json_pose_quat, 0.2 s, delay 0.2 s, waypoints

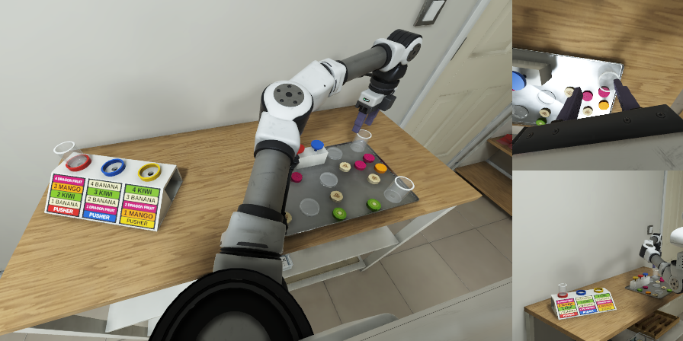R 676 -495 112, 0 0 -100, 36 -93 0, 57. Base. Head -15 49. Camera 245 -21 506, 63 -17 -75, -26 -97 0
{"arm": {"position": [0.676, -0.495, 0.112], "rotation": [0.001, -0.983, -0.184, -0.002], "gripper": 0.057}, "base": [0.000, 0.000, 0.000], "head": [-0.265, 0.853]}

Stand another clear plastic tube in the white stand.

{"arm": {"position": [0.674, -0.519, 0.096], "rotation": [-0.004, -0.984, -0.179, -0.002]}}
